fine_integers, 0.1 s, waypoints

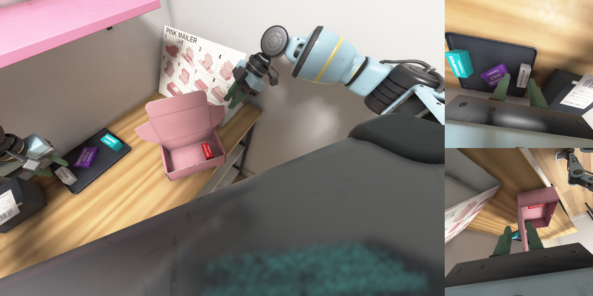R 535 -215 984, 6 59 -81, -100 2 -5, 30. L 552 383 901, 12 4 -99, -47 88 -2, 37. Base. Camera 149 -26 1355, 50 -21 -84, -38 -92 0
53493,-21503,98402,-18352,18485,5407,3005,55174,38325,90104,-7310,29212,197,3747,0,0,0

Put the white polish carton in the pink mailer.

53546,-21506,98425,-18337,18475,5423,3005,56024,40381,90021,-8056,28948,367,3747,-12,-23,4
